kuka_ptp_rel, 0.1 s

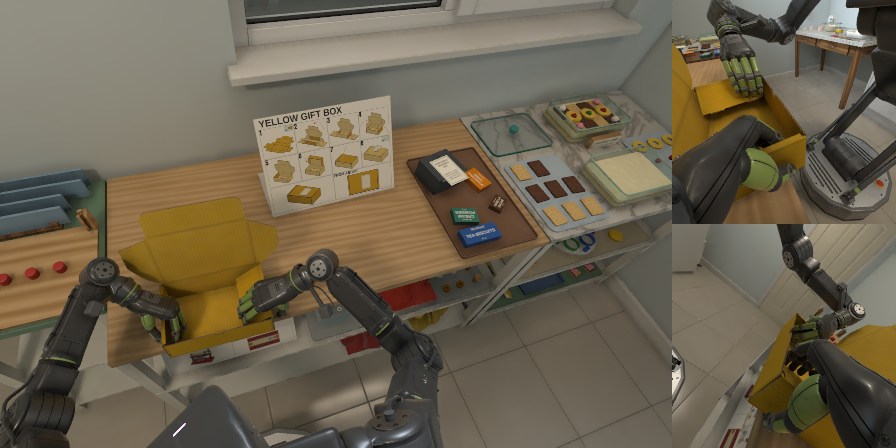R joints 30 32 -31 98 87 -77 -58, 421 -87 51, 0 27 -96, -2 96 27, 72, tips 15 4 124, 21 91 125, 4 90 125, -13 90 122, -27 91 109. L joints 53 22 -48 56 98 -106 -59, 431 139 37, -56 2 -83, 13 99 -6, 3, tips 16 -37 125, 24 -56 126, 3 -54 125, -12 -53 121, -27 -53 110. Torso joints 391. Base. Camera 41 -79 980, 53 -24 -82, -32 -95 7

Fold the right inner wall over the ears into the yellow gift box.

R: PTP_REL {A1 0.48, A2 0.20, A3 -0.63, A4 0.52, A5 -1.22, A6 -0.30, A7 0.89}
R: GRIP(65.9)
R: SET_thumb({thumb_x 0.0, thumb_y 1.1, thumb_z 0.0})
R: SET_middle({middle_x 0.0, middle_y 4.2, middle_z 1.0})
R: SET_ring({ring_x 0.0, ring_y -1.4, ring_z 0.0})
R: SET_little({little_x 0.2, little_y -2.9, little_z 0.6})
L: GRIP(0.0)
